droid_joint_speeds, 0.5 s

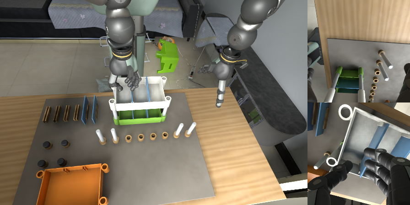R joints 109 12 -108 120 -69 9 81, 383 -11 997, 0 -1 -100, -44 90 0, 20, tips 0 -20 145, 23 18 146, 0 18 147, -23 18 147. L joints 117 68 -124 128 -77 2 -33, 399 339 985, 0 0 -100, 100 0 0, 126, tips 0 89 136, 23 -88 138, 0 -88 138, -23 -88 138. Torso joints 789. Base. Camera 778 10 1458, -55 14 -82, 12 99 9

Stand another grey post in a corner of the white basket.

[0.00, 0.00, 0.00, 0.00, 0.00, 0.00, 0.00, 0.07, 0.000, -0.102, 0.004, 0.000, 0.154, -0.021, 0.000, 0.105, 0.002, 0.000, 0.147, -0.020, 0.00, 0.00, 0.00, 0.00, 0.00, 0.00, 0.00, 0.00, 0.000, 0.000, 0.000, 0.000, 0.000, 0.000, 0.000, 0.000, 0.000, 0.000, 0.000, 0.000, 0.000, 0.000, 0.000, 0.000]
